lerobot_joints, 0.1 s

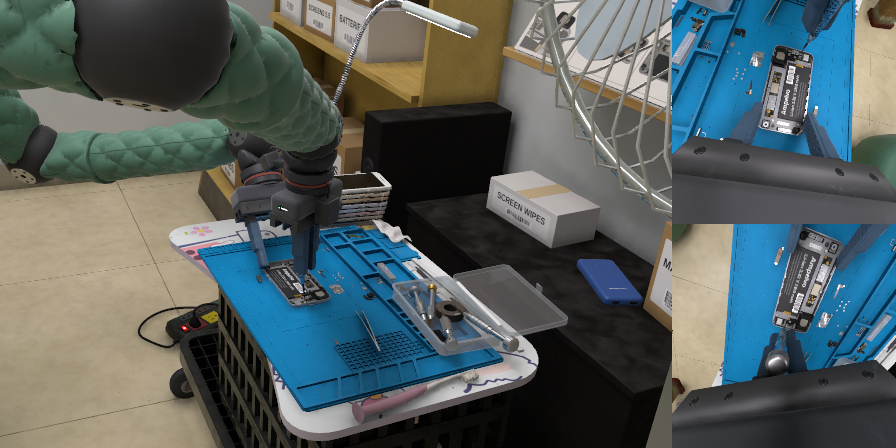R joints 92 24 -116 97 88 -65 -66, 754 -5 73, 0 0 -100, 65 76 0, 10. L joints 20 29 -28 107 61 -74 144, 729 105 24, 22 -64 -74, -94 -34 0, 57. Torso joints 436. Base. Camera 645 -1005 618, 14 89 -43, 99 -12 6
{"right_j1.pos": 92.2, "right_j2.pos": 23.5, "right_j3.pos": -115.7, "right_j4.pos": 96.9, "right_j5.pos": 88.2, "right_j6.pos": -64.8, "right_j7.pos": -65.7, "right_grip.pos": 9, "left_j1.pos": 19.7, "left_j2.pos": 28.7, "left_j3.pos": -27.7, "left_j4.pos": 106.6, "left_j5.pos": 60.7, "left_j6.pos": -73.8, "left_j7.pos": 143.9, "left_grip.pos": 51, "t1.pos": 435.8, "forward.pos": 0.0, "left.pos": 0.0, "turn_left.pos": 0.0}

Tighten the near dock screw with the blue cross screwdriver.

{"right_j1.pos": 92.2, "right_j2.pos": 23.7, "right_j3.pos": -115.7, "right_j4.pos": 97.0, "right_j5.pos": 88.3, "right_j6.pos": -64.8, "right_j7.pos": -92.8, "right_grip.pos": 0, "left_j1.pos": 19.7, "left_j2.pos": 28.7, "left_j3.pos": -27.9, "left_j4.pos": 106.5, "left_j5.pos": 60.3, "left_j6.pos": -73.7, "left_j7.pos": 143.9, "left_grip.pos": 52, "t1.pos": 435.9, "forward.pos": 0.0, "left.pos": 0.0, "turn_left.pos": 0.0}
